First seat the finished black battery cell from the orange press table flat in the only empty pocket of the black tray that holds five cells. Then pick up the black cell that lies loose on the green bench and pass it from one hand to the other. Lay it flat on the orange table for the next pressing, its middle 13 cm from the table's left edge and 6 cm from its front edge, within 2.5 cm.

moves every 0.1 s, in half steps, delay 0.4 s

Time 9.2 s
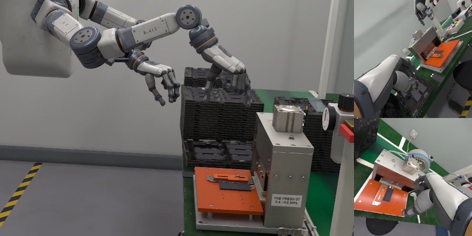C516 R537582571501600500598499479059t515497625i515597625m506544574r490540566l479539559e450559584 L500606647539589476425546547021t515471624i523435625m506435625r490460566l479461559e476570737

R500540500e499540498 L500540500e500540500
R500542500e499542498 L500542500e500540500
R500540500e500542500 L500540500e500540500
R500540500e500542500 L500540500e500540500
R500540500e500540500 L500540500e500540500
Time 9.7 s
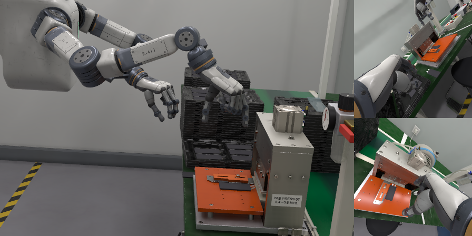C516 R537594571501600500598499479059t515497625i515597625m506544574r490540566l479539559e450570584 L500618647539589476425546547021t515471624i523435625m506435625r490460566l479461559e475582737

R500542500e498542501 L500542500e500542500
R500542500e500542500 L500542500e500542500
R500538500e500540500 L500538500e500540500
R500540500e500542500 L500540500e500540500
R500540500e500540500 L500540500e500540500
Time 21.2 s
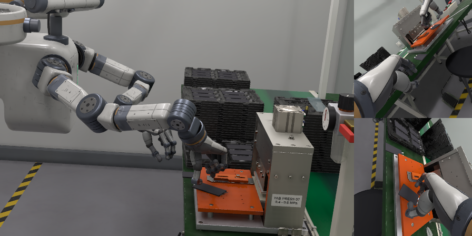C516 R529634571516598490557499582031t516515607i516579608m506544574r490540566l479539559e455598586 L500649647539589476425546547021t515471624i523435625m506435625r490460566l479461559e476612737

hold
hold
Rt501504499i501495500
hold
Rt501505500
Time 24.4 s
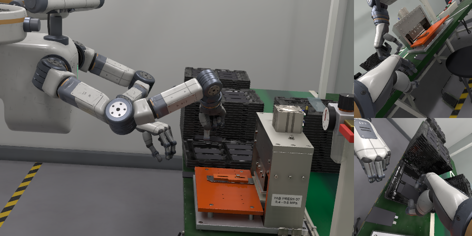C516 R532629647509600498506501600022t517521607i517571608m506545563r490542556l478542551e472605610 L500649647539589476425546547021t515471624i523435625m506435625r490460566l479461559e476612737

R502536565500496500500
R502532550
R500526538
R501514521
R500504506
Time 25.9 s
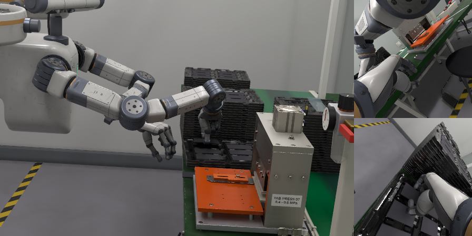C516 R533644676507600500493500600022t517521607i517571608m506545563r490543556l478542551e476609626 L500649647539589476425546547021t515471624i523435625m506435625r490460566l479461559e476612737

Rt500508498i501492498
Rt500509498i501491498
Rt500511497i502490497
Rt500509497i501492498
Rt500503499i500497499
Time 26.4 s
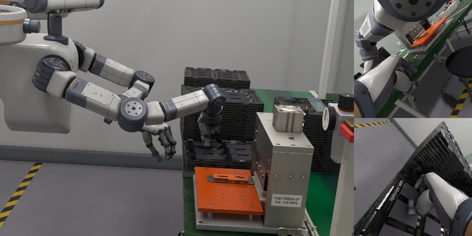C516 R533646676507600501493500600022t517521607i517571607m506545563r490543556l478542551e476610626 L500649647539589476425546547021t515471624i523435625m506435625r490460566l479461559e476612737

R499502498t500499500i500501500
R499490498t500497500i500504500
R499476496t500499500i500501501
R497464492t499496500i499505501m500499503r500498502l500499502
R496458487t499496500i499505501m500499506r500499504l500499503
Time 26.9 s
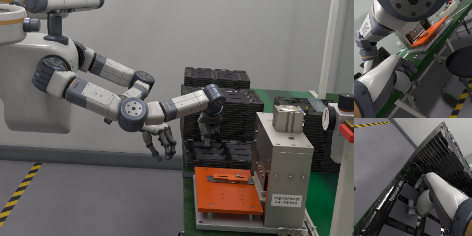C516 R533646676507600501493500600022t517520608i517571606m506545563r490543556l478542551e476610626 L500649647539589476425546547021t515471624i523435625m506435625r490460566l479461559e476613737

R495466485r500497505l501498505
R498476488m500500506r500499506l501499503
R500488494m500500506r500500504l501498504
R499496498r500501504
Rt500501500r500500502l501499503
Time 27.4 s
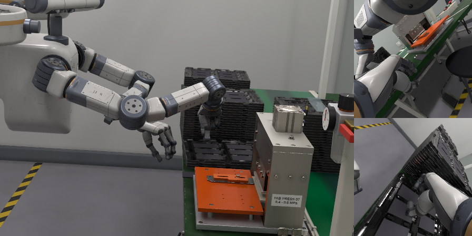C516 R533638673507600500493500600030t516516608i516577607m506544567r490542559l478541553e476607625 L500649647539589476425546547021t515471624i523435625m506435625r490460566l479461559e476612737

Rm500500501r500500502l500500502
R499502498500502500500t499500500i499501501
R498500494500508500500r500500501
R496498489501516502500t499497502i499502503
R494498481503524501500
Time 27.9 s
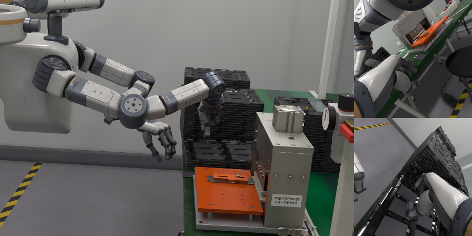C516 R532636672507600500493500600031t516515608i516578608m506544574r490541565l479539559e476606624 L500649647539589476425546547021t515471624i523435625m506435625r490460566l479461559e476612737

R492500475503530501500t500497503i500503504
R494498475501532502500t500498503i500502503e480512460
R493498473501534502500t500497505i500503504
R491498473503534501500
R491498473503532501500t500498504i500503504
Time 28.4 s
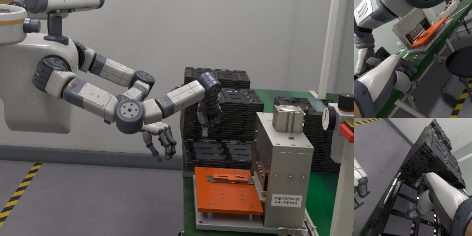C516 R531636669506600500507500600034t515513609i515580611m506544574r490541566l478539559e474609619 L500649647539589476425546547021t515471624i523435625m506435625r490460566l479461559e476612737

R491498473500534500500
R493498473500534500500t500498504i500502505
R493496473501534502500t500499503i500501503
R491498472501534502500t500497504i500502504
R491498473501534502500
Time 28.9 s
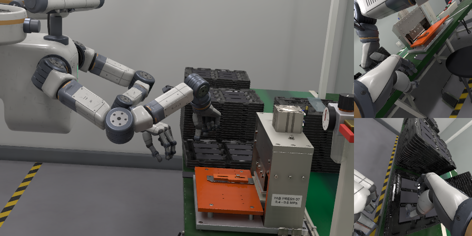C516 R529635661505600499539499592040t515509615i515585616m506544574r490541566l478539559e468613609 L500649647539589476425546547021t515471624i523435625m506435625r490460566l479461559e476612737

R493498473503534501500t500497503i500503504
R493496473503534501500t501498504
R491498473501532502500t501497504i500503503
R491498473501532502500t502498502
R492498471501534502500t502497501i500502501
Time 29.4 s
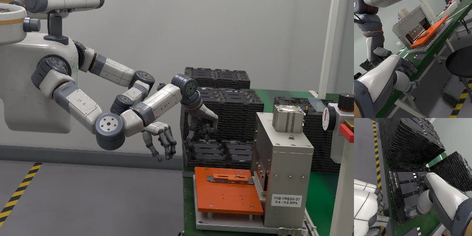C516 R527634653503600498569499572046t515506621i515589623m506544574r490541566l478539559e461615600 L500649647539589476425546547021t515471624i523435625m506435625r490460566l479461559e476612737

R492498471501534502500t499498500
R493498473501534502500t498497500i500502500
R491498473501534502500
R491498472501534502500t499497500i500503500
R493496473500534500500
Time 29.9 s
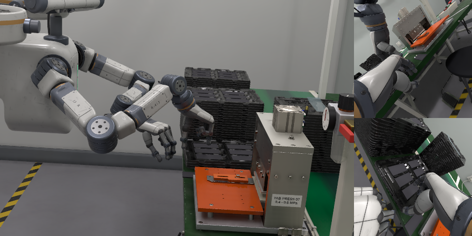C516 R525634645501600499587500549052t517502625i515593626m506544574r490541566l478539559e458616596 L500649647539589476425546547021t515471624i523435625m506435625r490460566l479461559e476612737

R492500471500532500500t500497500i500503500
R496510461501530502500
R498520454501526502500
R501526458499514503500
R501526466498506501500
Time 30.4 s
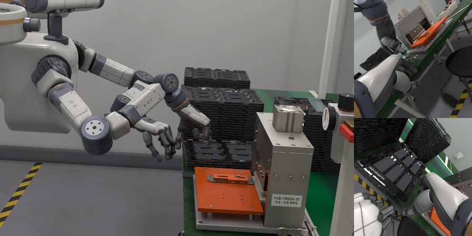C516 R522633638500600499598500518057t515498624i515596626m506544574r490541566l478539559e454616593 L500649647539589476425546547021t515471624i523435625m506435625r490460566l479461559e476612737

R503516482
hold
R500500500
hold
R502502499
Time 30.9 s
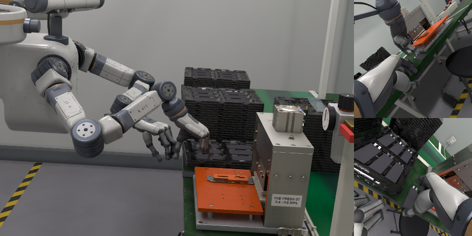C516 R522639627498600499600502502059t515496624i515598626m506544574r490541566l478539559e449617589 L500649647539589476425546547021t515471624i523435625m506435625r490460566l479461559e476612737

R509516495
R516532491
R512540492
R507540496
R501532497
R500520500
R498512501
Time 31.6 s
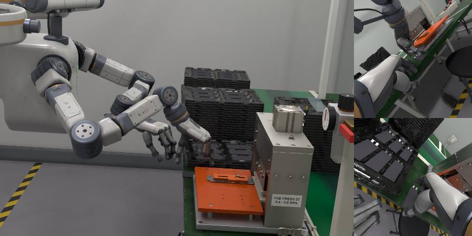C516 R524643626498600499600502502059t515496624i515598626m506544574r490541566l478539559e448619590 L500649647539589476425546547021t515471624i523435625m506435625r490460566l479461559e476612737

hold
Ri501500500
hold
R499510498
R499508498
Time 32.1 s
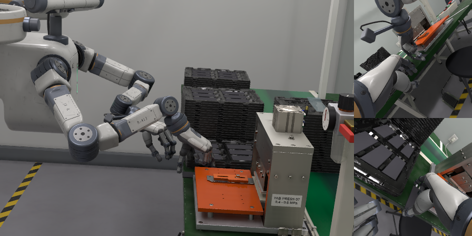C516 R525648626500600500600500502059t515496624i514597626m506544574r490541566l478539559e446620589 L500649647539589476425546547021t515471624i523435625m506435625r490460566l479461559e476612737

R496506499i501501500
R482506496
R467506490
R464504487i501497500
R468502487i500495501
R485494492501500504500i500494501
R499484496i499494501
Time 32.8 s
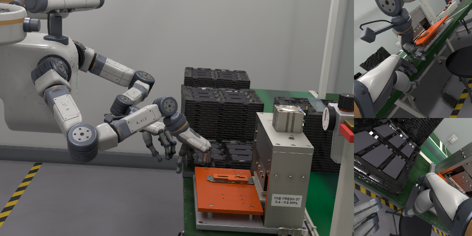C516 R523648625500600500600500502061t515496624i515602625m506544574r490541566l478539559e444620587 L500649647539589476425546547021t515471624i523435625m506435625r490460566l479461559e476612737

R506470498501496502500t500505501i499492502m500500499r500500499l501500499
R504460501500492500500t501511501i500489501m500500497r500500497l501500497
R502450499499486498500t501518501i501483501
R502448499499480498500t500501499i500500499m500500502r500500501l500500501
R500456500499480498500t500498498i500504497m500500503
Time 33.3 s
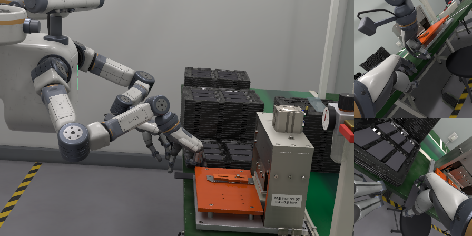C516 R518646623498600500600502503059t515496624i515596625m506544574r490541566l478539559e442618585 L500649647539589476425546547021t515471624i523435625m506435625r490460566l479461559e476612737

R500470500501486497500t500497499i500502498m500500502
R500486500502492499500t500506500i500493499m500500497r500500498l500501499
R500496500t497499499i499501499m500500501r500500501l500500501
Ri499504500m500500501l500500501
Rt499496499
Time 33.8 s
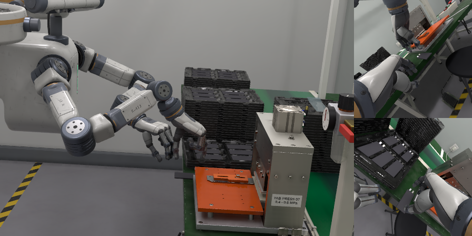C516 R519634623500600499598500518046t515505624i515588625m506544574r490541565l479539559e444613584 L500649647539589476425546547021t515471624i523435625m506435625r490460566l479461559e476612737

Rt501499498i500501498 L499500498
R502498499500492500500t502503501i500497500r500500499l501500499 L500502494496504495500
R506494498497484499500t502508501i501492500m500500498r500500498l501500498 L502504487489506487500
R508488497497474499500t501502497i500498494m500499500r500499500l501500500 L504508482483508480500
R508486499500468500500t500501492i500498492m500500501r500500501 L504510475479510475500
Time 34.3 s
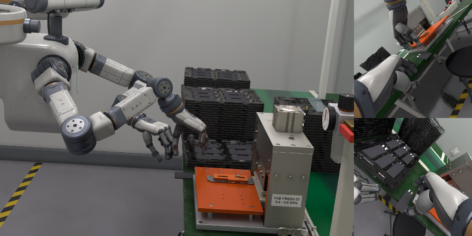C516 R519633623500600500598500520047t513505623i515589624m506544574r490541566l478539560e444613584 L500649647539589476425546547021t515471624i523435625m506435625r490460566l479461559e476612737

R510484499500466500500i500501492m500500501r500500501l500500501 L504510473479512473500
R510484499499464498500t499502491i500498492 L501510472479512473500e484530497
R510484499499464498500t500505491i500496493 L504510473479512473500
R510486499497464499500t500505498i500496499m500500499r500500499l500500499 L505512471478512471500
R510490499497464499500t501503495i501498496m500501500r499500500l501500500 L504512473479512473500
